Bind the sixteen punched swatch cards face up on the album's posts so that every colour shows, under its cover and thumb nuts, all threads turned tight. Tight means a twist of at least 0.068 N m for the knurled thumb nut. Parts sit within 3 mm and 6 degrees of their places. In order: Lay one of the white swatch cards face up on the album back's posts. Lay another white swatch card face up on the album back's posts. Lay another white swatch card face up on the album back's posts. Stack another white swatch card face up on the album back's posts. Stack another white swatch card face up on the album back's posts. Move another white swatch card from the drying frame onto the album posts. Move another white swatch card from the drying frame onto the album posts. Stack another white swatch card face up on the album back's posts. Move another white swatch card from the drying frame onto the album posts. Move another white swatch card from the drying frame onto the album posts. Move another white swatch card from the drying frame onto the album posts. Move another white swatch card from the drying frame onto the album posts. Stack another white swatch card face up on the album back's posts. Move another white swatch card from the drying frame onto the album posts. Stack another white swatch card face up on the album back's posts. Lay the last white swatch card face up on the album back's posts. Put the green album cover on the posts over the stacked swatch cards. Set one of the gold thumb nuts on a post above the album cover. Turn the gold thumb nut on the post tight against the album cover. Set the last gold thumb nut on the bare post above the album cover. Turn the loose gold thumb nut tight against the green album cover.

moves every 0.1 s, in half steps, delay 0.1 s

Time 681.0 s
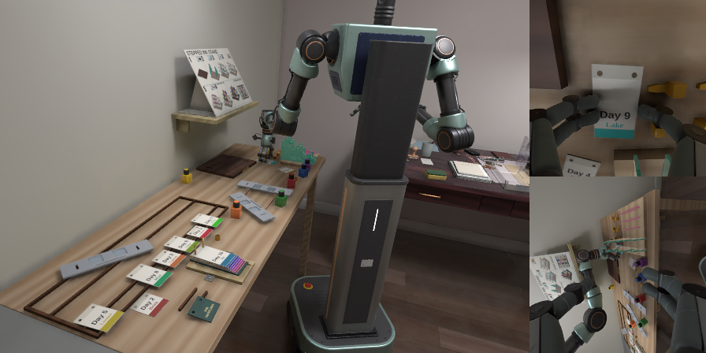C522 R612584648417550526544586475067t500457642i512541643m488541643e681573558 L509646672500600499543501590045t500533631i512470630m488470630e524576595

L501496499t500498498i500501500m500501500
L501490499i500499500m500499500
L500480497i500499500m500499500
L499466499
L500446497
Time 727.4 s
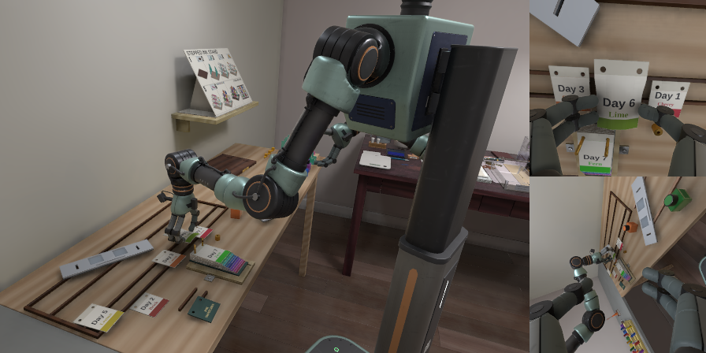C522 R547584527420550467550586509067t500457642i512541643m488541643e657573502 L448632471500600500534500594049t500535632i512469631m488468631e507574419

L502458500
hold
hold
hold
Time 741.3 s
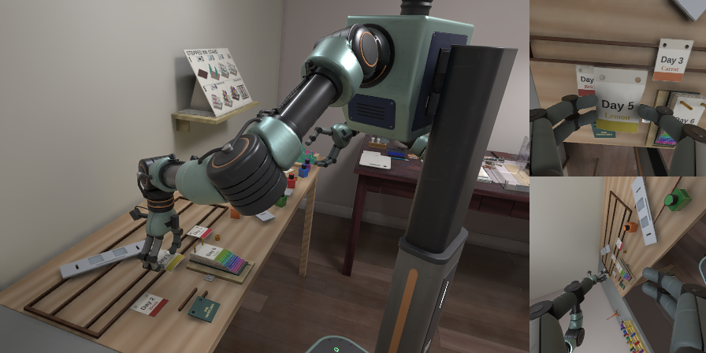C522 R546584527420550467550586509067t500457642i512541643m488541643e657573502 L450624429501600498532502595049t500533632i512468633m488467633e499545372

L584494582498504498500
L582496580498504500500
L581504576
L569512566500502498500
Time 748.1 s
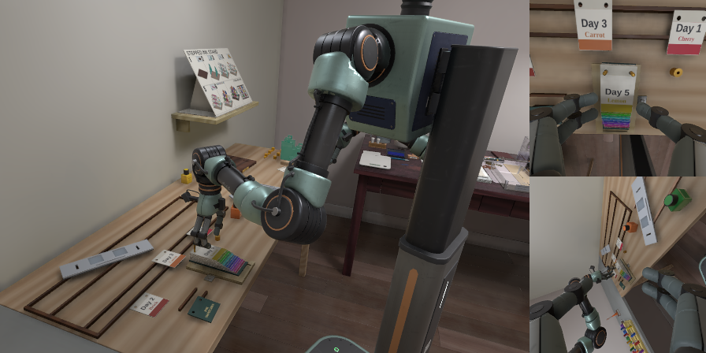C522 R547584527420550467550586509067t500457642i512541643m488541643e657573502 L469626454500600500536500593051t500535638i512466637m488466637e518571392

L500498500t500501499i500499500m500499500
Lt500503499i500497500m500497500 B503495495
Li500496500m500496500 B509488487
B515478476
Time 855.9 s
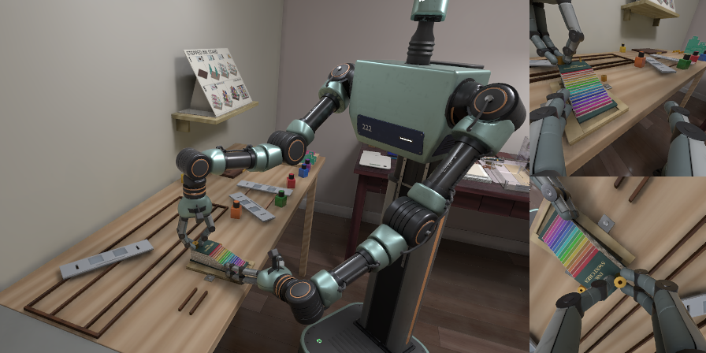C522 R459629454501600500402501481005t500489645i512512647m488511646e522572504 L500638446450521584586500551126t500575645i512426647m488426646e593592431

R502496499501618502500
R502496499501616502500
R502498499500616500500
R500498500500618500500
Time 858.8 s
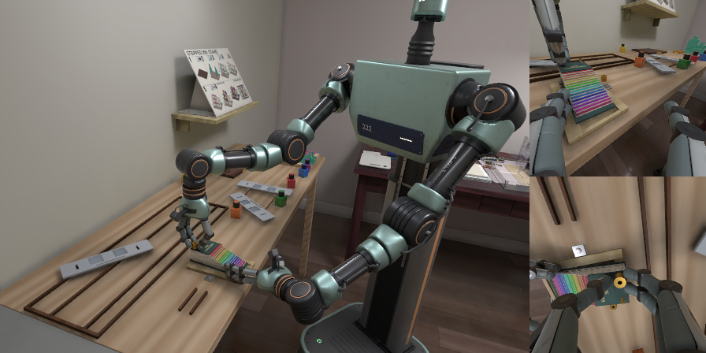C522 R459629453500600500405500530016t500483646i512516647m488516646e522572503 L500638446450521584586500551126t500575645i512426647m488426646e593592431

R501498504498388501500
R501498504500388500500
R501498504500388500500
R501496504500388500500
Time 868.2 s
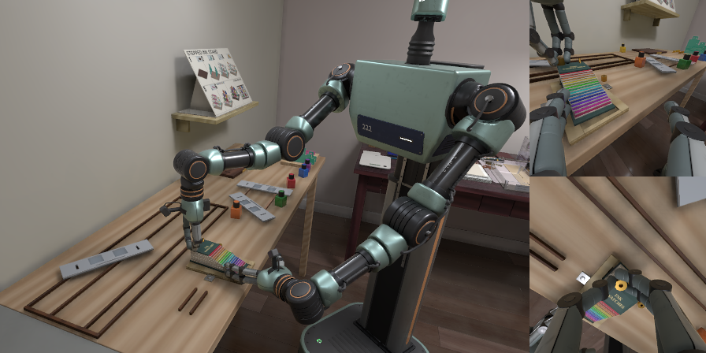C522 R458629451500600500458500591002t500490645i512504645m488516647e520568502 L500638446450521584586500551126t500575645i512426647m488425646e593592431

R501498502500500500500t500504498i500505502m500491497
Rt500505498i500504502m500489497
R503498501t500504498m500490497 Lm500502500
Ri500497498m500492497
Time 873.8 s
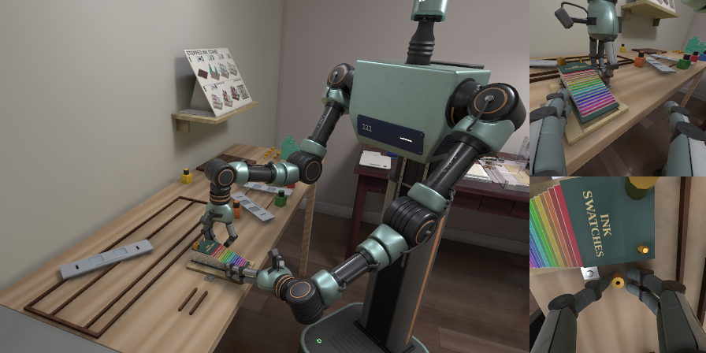C522 R473642471500600500410500544017t500482645i512517646m488517647e538593518 L500638446450521584586500551126t500575645i512426647m488426647e593592431

Rt500505500i500495500m500494499
Rt500505500i500495500m500494500
Rt500505500i500495500
Rt500499500i500498500m500501500
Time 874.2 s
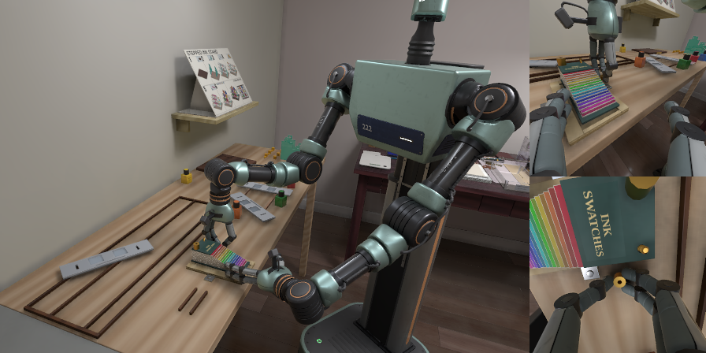C522 R473642471500600500410500544008t500487646i512513647m488511647e538593518 L500638446450521584586500551126t500575645i512426647m488426647e593592431

Rt500504498i500497499m500497498
Rt500508496i500495497m500494497
hold
Ri500495498
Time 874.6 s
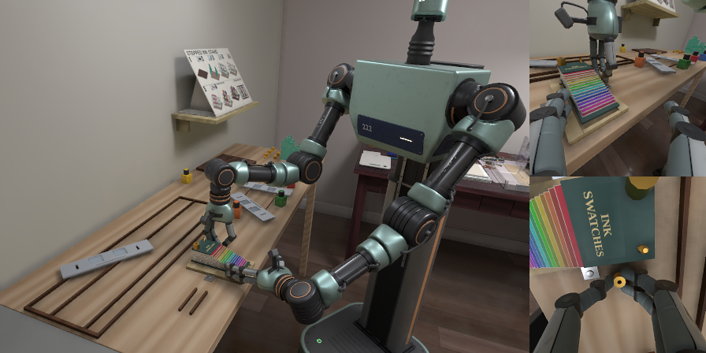C522 R473642471500600500410500544006t500488645i512512646m488511646e538593518 L500638446450521584586500551126t500575645i512426647m488426647e593592431

R501494502
R501490502
R500482500m500494498
R502474499
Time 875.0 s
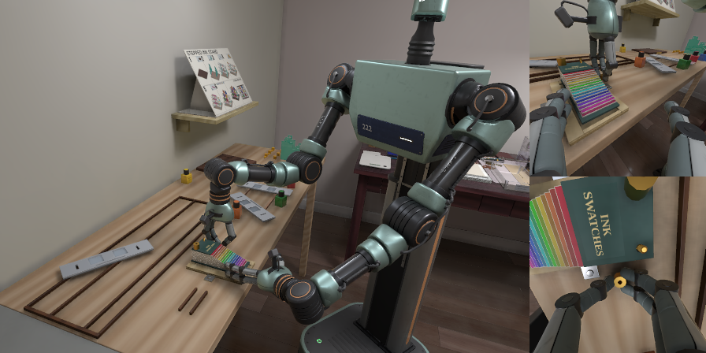C522 R473641472500600500410500544006t500488645i512512646m488511646e538593517 L500638446450521584586500551126t500575645i512426647m488426647e593592431

R503460501
R503444501
R503432501
R503430501
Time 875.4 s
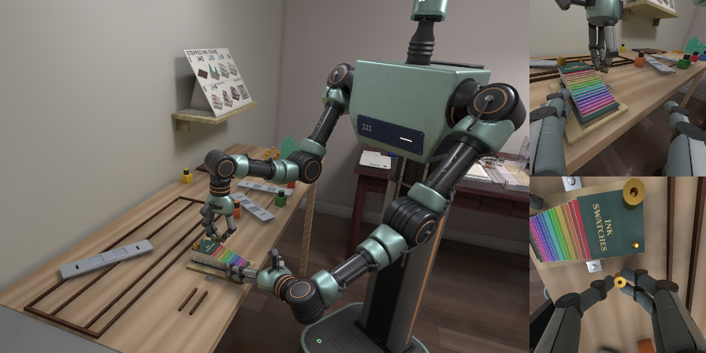C522 R473632471499600500410500544006t500488645i512512646m488511646e537592516 L500638446450521584586500551126t500575645i512426647m488426647e593592431

R503446501
hold
hold
hold
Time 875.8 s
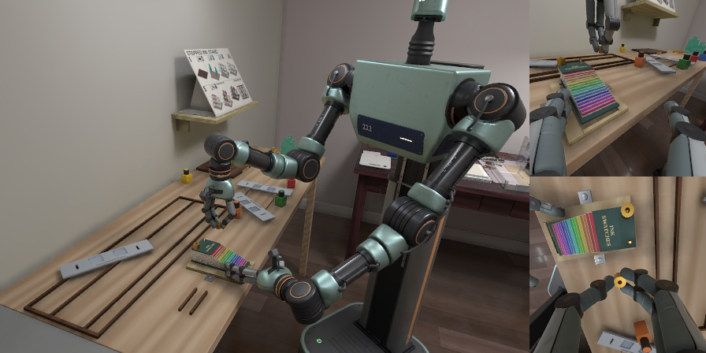C522 R473623471499600500410500544006t500488645i512512646m488511646e536591515 L500638446450521584586500551126t500575645i512426647m488426647e593592431

hold
hold
R500498500
hold
hold
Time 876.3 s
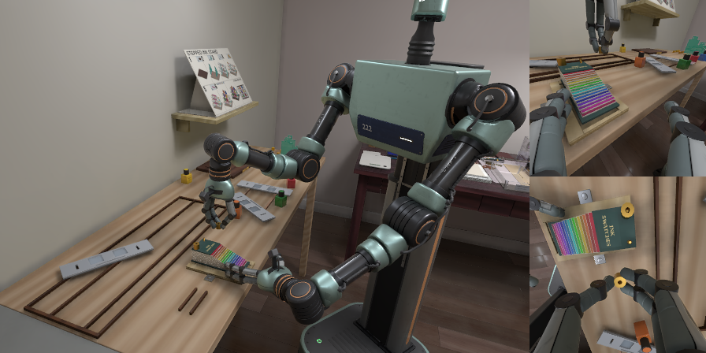C522 R473624471500600500410500544006t500488645i512512646m488511646e536590515 L500638446450521584586500551126t500575645i512426647m488426647e593592431

hold
R503498501500458500500
R503498501500418500500
R503498501500400500500
R503498501500396500500t500508497i500493498m500493498
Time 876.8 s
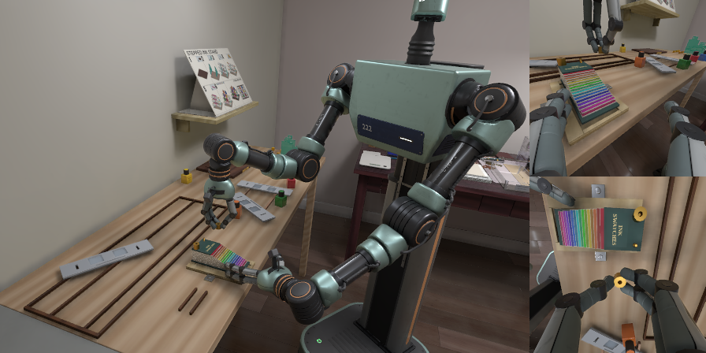C522 R473624471500600500400500509006t500488645i512512646m488511646e535591515 L500638446450521584586500551126t500575645i512426647m488426647e593592431

R503498501500394500500t500509496i500493497m500492497
R501498502500394500500t500510496i500492497
R501498502500394500500
R502496499501396502500i500493497
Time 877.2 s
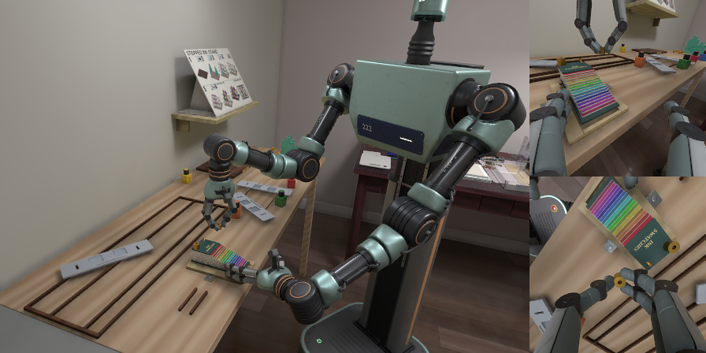C522 R473624471500600500421500438005t500488645i512511646m488510646e535590515 L500638446450521584586500551126t500575645i512426647m488426647e593592431

R502496499501396502500
R503498501500396500500
R501498502500396500500
R501498502500396500500
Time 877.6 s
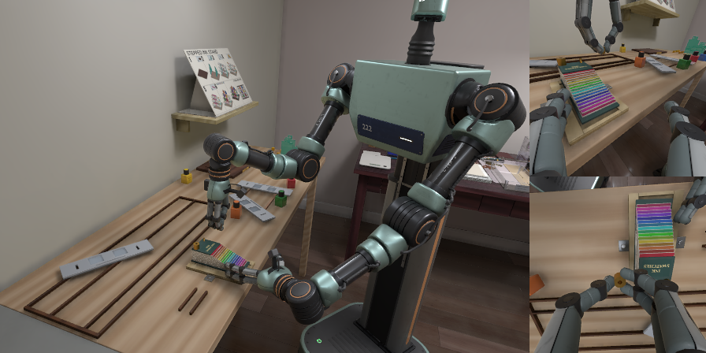C522 R473624471500600500484500401005t500488645i512511646m488510646e535590515 L500638446450521584586500551126t500575645i512426647m488426647e593592431

R503498501500396500500
R503498501500396500500
R503498501501396502500
R503498501501396502500
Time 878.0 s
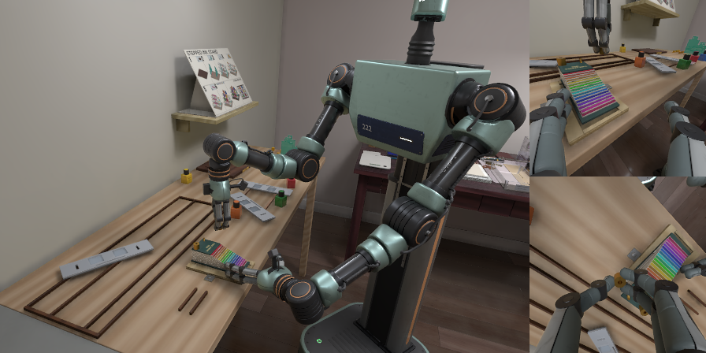C522 R473624471500600500555500417005t500488645i512511646m488510646e535590515 L500638446450521584586500551126t500575645i512426647m488426647e593592431

R503498501500396500500
R502498499500400500500
R494498491500420500500
R488498481500444500500
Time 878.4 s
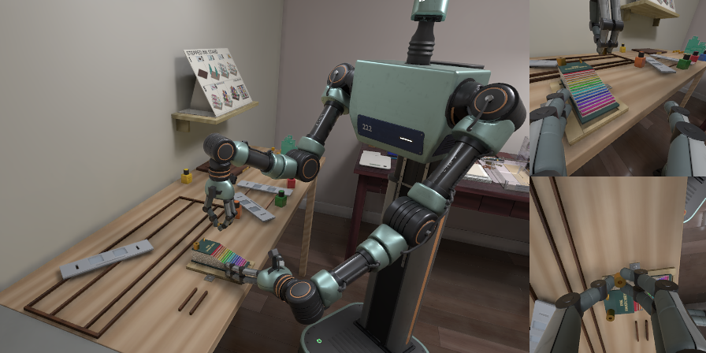C522 R473624471500600500596500474005t500488645i512511646m488510646e535590514 L500638446450521584586500551126t500575645i512426647m488426647e593592431

R483498472500456500500
R480500467500458500500
R478500466501460502500
R479498469501460502500
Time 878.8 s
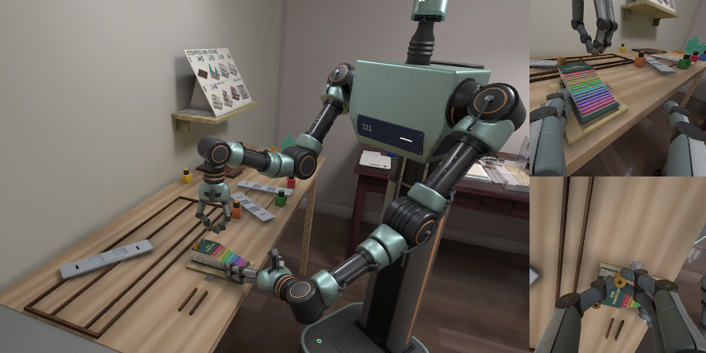C522 R469624465500600500600500506005t500488645i512511646m488510646e531585510 L500638446450521584586500551126t500575645i512426647m488426647e593592431

R483498472500460500500
R486498475498462501500
R490498480498472501500
R492498486500480500500
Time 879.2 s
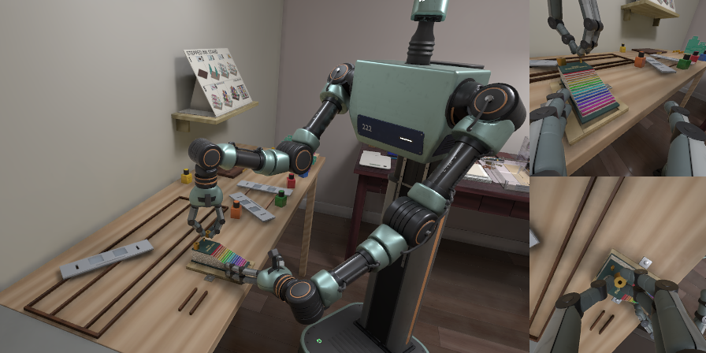C522 R465624459500600500594500533005t500488645i512511646m488510646e527580507 L500638446450521584586500551126t500575645i512426647m488426647e593592431

hold
hold
R503498501498500501500
hold
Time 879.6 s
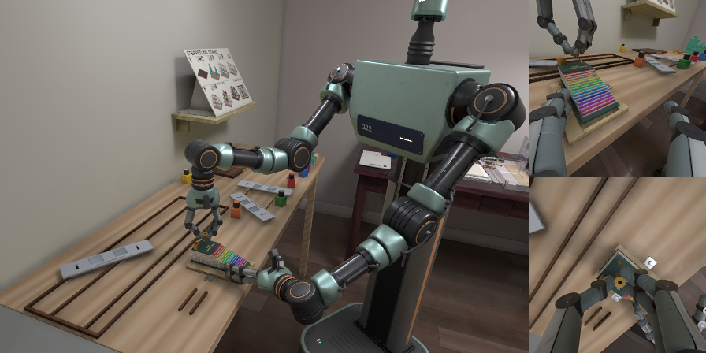C522 R464624458500600500592500539005t500488645i512511646m488510646e527579506 L500638446450521584586500551126t500575645i512426647m488426647e593592431

hold
hold
hold
R498502512500496500500
R495504521500492500500
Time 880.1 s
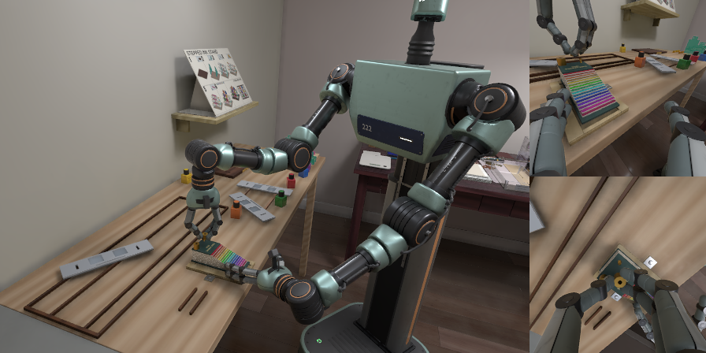C522 R464625458500600500592500540005t500488645i512511646m488510646e526579507 L500638446450521584586500551126t500575645i512426647m488426647e593592431

R494506524500492500500
R495504519500494500500
R496504512
R500504504
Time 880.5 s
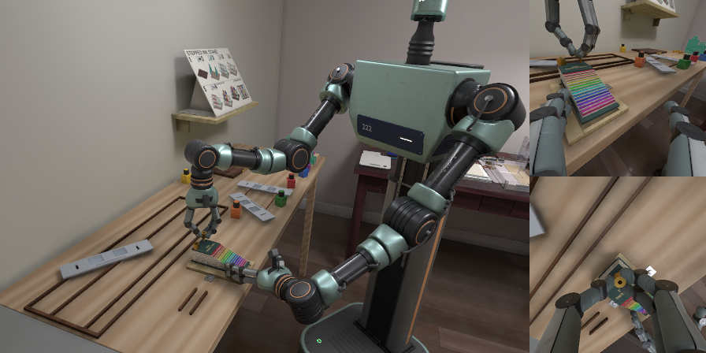C522 R462626462500600500590500544005t500488645i512511646m488510646e526580509 L500638446450521584586500551126t500575645i512426647m488426647e593592431

hold
R503500501m500491496
R503500501
R502500499
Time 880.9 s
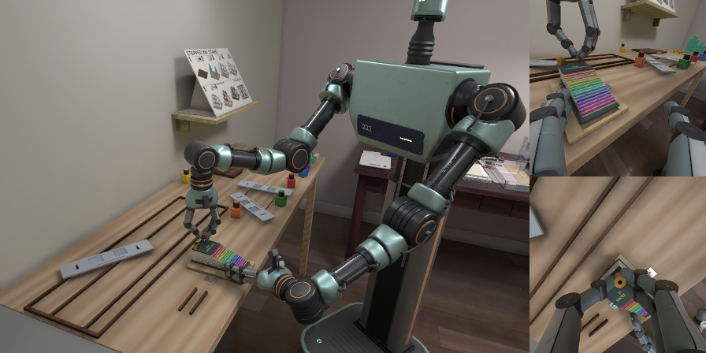C522 R462627462500600500590500544005t500488645i512511646m488510646e526581509 L500638446450521584586500551126t500575645i512426647m488426647e593592431

hold
R503498501
R503500503
R503502503
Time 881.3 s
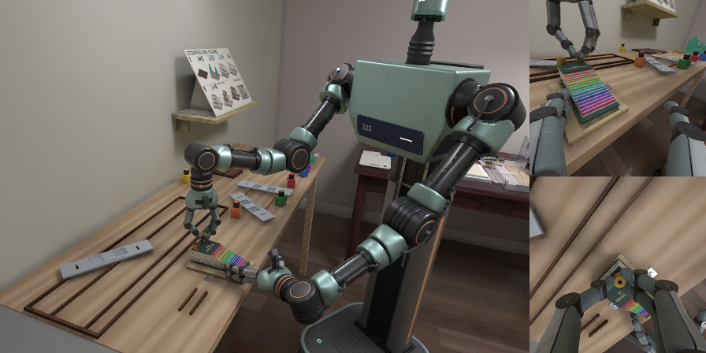C522 R463627462500600500590500544005t500488645i512511646m488510646e526581509 L500638446450521584586500551126t500575645i512426647m488426647e593592431

R503506501
R503508501
hold
hold
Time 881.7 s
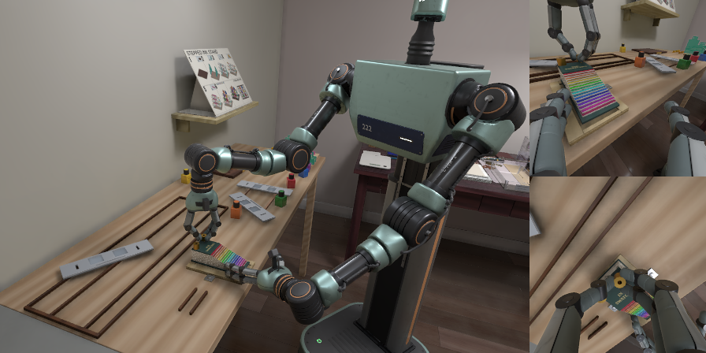C522 R463628462500600500590500544005t500488645i512511646m488510646e526581509 L500638446450521584586500551126t500575645i512426647m488426647e593592431

R501502502500542500500 L510498503
R501502502500586500500 L514496503
R501500504500608500500 L512498504
R501502504500612500500
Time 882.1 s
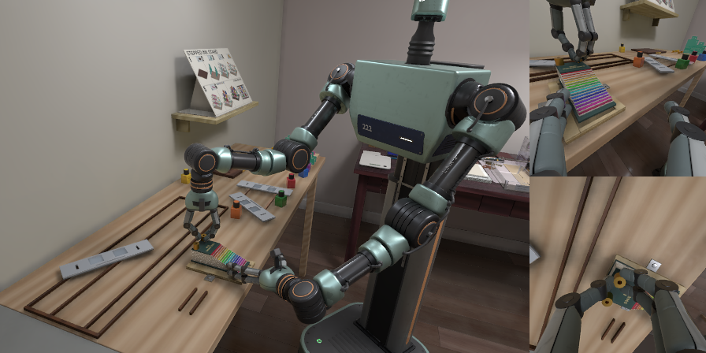C522 R462629462500600500600500498005t500488645i512511646m488510646e526581509 L502638447450521584586500551126t500575645i512426647m488426647e595593432

R501502504500612500500
R502500506500612500500
R504500505500612500500
R504502505500614500500
